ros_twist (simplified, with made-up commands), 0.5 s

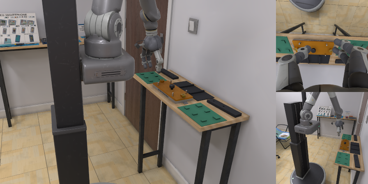R 389 271 1005, 14 2 -99, -10 100 0, 70, tips 0 -48 176, 30 46 178, 0 45 178, -30 125 157. Base. Camera -132 -935 1427, 31 86 -40, 95 -32 3

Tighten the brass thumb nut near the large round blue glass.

finished: true
